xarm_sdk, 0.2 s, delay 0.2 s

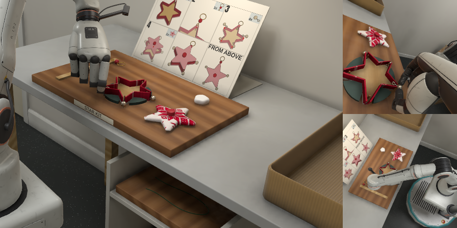R 483 195 37, -3 -7 -100, -50 -87 7, 2, tips 24 50 154, 26 82 157, 9 63 94, -14 59 84, -30 58 76. Camera -249 -832 656, 62 62 -47, 73 -67 8
arm.set_servo_cartesian([483.3, 194.7, 36.7, 175.8, -0.2, -29.8])
arm.set_gripper_position(10)
arm.move_thumb(24.3, 49.6, 154.1)
arm.move_index(25.5, 82.0, 156.9)
arm.move_middle(9.1, 63.1, 94.4)
arm.move_ring(-13.8, 59.2, 84.2)
arm.move_little(-30.3, 57.7, 76.0)

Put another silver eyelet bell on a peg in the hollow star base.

arm.set_servo_cartesian([482.6, 195.0, 33.0, 175.8, -0.2, -29.8])
arm.set_gripper_position(1)
arm.move_thumb(25.2, 51.6, 153.8)
arm.move_index(25.6, 78.9, 155.0)
arm.move_middle(9.0, 63.1, 94.3)
arm.move_ring(-13.9, 58.9, 84.4)
arm.move_little(-29.4, 57.2, 76.6)
